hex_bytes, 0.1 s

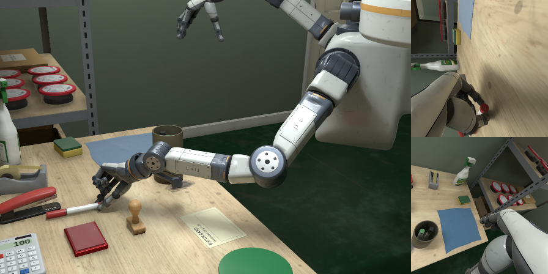R -11 225 1290, 0 100 0, -95 0 32, 96, tips 15 -12 123, 21 106 124, 4 106 125, -13 107 122, -28 104 102. L -262 609 1035, -63 72 -30, 43 0 -90, 6, tips 15 -31 124, 16 -60 126, 7 -44 74, -10 -41 66, -22 -39 60. Camera 624, 1 38 93, 100 -2 0

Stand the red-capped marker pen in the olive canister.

8008008008008008000008008008008008008008008008008008008008008008007F67FF7F5800800800FFF8067B47E880D8477E88017F87E78007FF7EC8057FA7F3
